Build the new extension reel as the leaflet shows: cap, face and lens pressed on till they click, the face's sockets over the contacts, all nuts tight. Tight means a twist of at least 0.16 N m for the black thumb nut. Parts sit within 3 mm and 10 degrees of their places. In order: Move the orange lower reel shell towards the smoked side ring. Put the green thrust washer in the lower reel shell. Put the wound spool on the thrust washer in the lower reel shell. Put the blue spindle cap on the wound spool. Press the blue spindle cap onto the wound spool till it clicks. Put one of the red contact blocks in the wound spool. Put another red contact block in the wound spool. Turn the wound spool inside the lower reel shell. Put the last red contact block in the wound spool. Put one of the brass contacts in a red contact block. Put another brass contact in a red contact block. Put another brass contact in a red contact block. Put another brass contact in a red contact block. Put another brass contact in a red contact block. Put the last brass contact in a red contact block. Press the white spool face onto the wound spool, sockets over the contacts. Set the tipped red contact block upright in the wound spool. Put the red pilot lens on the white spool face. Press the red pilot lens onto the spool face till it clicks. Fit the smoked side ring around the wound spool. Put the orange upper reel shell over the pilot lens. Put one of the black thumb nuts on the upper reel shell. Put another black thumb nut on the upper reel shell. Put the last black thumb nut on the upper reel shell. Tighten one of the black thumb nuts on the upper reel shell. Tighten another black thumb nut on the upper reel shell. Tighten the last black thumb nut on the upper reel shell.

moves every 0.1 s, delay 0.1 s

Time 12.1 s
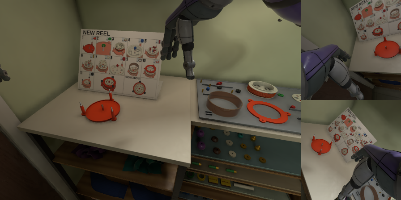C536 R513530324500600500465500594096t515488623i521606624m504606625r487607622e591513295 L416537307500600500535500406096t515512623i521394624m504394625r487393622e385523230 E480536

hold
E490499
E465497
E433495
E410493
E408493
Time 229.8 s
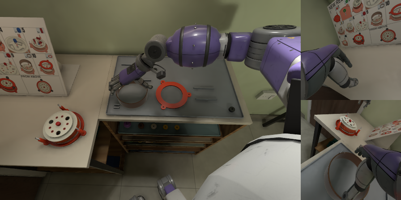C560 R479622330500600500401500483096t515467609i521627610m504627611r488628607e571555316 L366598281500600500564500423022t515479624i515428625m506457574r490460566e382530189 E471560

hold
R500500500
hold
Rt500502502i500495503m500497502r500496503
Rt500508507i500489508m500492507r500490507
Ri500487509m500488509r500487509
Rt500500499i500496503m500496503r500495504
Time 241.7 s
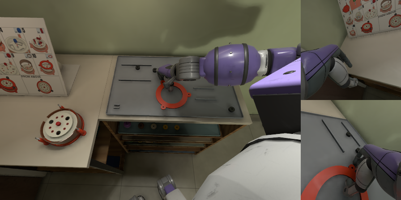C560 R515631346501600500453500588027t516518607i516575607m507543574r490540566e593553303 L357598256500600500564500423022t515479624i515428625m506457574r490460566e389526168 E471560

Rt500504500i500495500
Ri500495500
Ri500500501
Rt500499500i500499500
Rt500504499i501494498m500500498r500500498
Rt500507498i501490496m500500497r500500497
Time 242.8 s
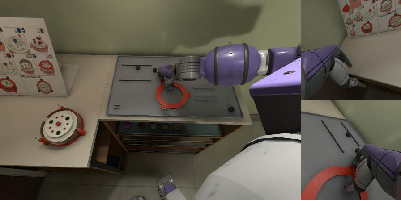C560 R515631346501600500453500588020t517522607i517570608m507544569r490541560e593553303 L357598256500600500564500423022t515479624i515428625m506457574r490460566e389526168 E471560

R500497500t500511496i501488496m500500497r500501498
R500494500
R497481499t501513495i502487495m500500497r500501498
R491462497
R475456492e493492510
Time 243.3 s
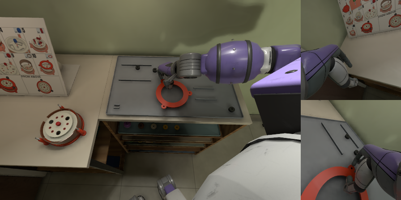C560 R513623346501600500453500588020t517522607i517569608m507544564r490542557e594550304 L357598256500600500564500423022t515479624i515428625m506457574r490460566e389526168 E471560

R457471485500502500500m500501499r500501499e475511516
R442486479500504500500e457527520
R437492477500505500500e447533519
R437491478500504500500e441531517
R440492478500504500500e439527512
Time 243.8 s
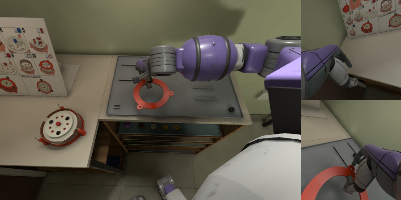C560 R487613336500600500458500591020t517522607i517569608m507545563r490543556e573560312 L357598256500600500564500423022t515479624i515428625m506457574r490460566e389526168 E471560

R438492477500504500500e435523509
R438493478500504500500e433518504
R439496478500503500500e432515499
R439497478500503500500e433510494
R438500477500504500500e432507489
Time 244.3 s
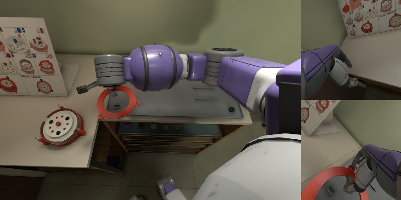C560 R455610324500600500464500593020t517522607i517569608m507545563r490543556e539570313 L357598256500600500564500423022t515479624i515428625m506457574r490460566e389525168 E471560

R439500478500504500500e434503485
R438501476500504500500e435500480
R438500477501504501500e436495475
R439501477501504501500e438485475
R441503478500503501500e440472478
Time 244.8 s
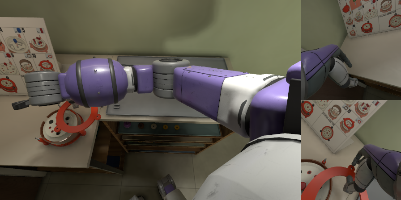C560 R424611313501600500471500596020t517522607i517569608m507545563r490543556e506568303 L357598256500600500564500423022t515479624i515428625m506457574r490460566e389526168 E471560

R454502484500503501500e453471484
R476500492e476482492
hold
R501500501
hold
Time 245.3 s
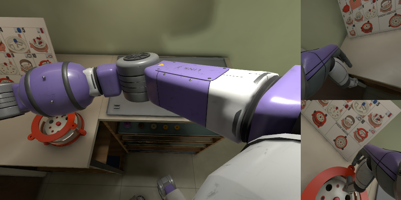C560 R412611308500600500474500596020t517522607i517569608m507545563r490543556e493560298 L357598256500600500564500423022t515479624i515428625m506457574r490460566e389525168 E471560

R500504501500500501500
R502510502499501503500e504500504
R503513502499502503500e504499505
R502510502
R501510500
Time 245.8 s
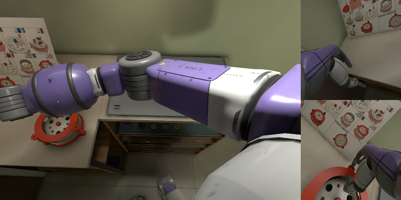C560 R412615309497600500475499597020t517522607i517569608m507545563r490543556e494560299 L357598256500600500564500423022t515479624i515428625m506457574r490460566e389526168 E471560

R500513500
R500515500
R501515500
hold
hold
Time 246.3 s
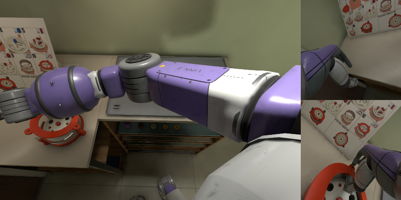C560 R413619309497600500476500597010t517529604i518563605m507545563r490543556e495562299 L357598256500600500564500423022t515479624i515428625m506457574r490460566e389526168 E471560

Rt500508499i501491498m500501499
Rt500504500i500496500
Rt500500501i500499502r500501499
R500499500i500499501
Rt500503500i500497501
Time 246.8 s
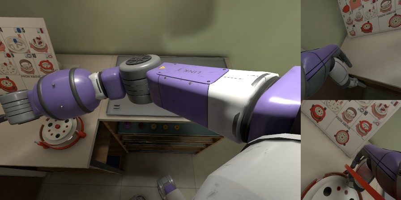C560 R413619309497600500475500597004t517533605i519557605m507545562r490544555e495562298 L357598256500600500564500423022t515479624i515428625m506457574r490460566e389525168 E471560

hold
Rt501504499i501496500
Rt501505498i501495499
R500500500t501507496i501494498
R500497499t500508496i501493497
R500494499t500509495i501492496
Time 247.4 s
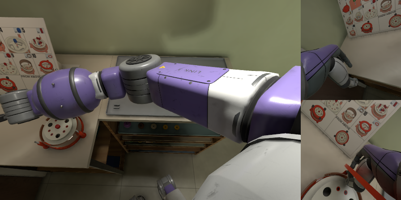C560 R413619309497600499475500597002t518534606i519556606m507545562r490544555e495562299 L357598256500600500564500423022t515479624i515428625m506457574r490460566e389526168 E471560

R500490500
R500487500
R501482500t501510494i502492496
R501477501e501488509
R506477506i502491496e505485514
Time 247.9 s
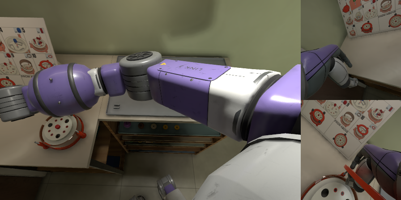C560 R413612309496600500475500597002t518534606i520556606m507545562r490544555e495559301 L357598256500600500564500423022t515479624i515428625m506457574r490460566e389526168 E471560

R513482513501500500500e511487518
R523490522502500500500
R531495529503499500500
R535498534503499500500
R534499533503499500500e537497522
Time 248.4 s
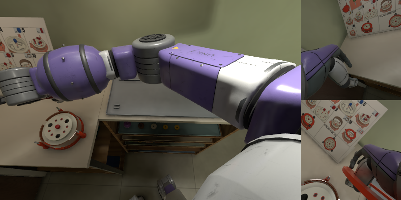C560 R423606319496600503475496597002t518534606i521556607m507545562r490544555e507556312 L357598256500600500564500423022t515479624i515428625m506457574r490460566e389525168 E471560

R534499533504499500500e537495520
R535498533504499500500e538495518
R536499532504499500500e540496515
R538499530504499500500t501511493e541496513
R539500523506498501500e542497509
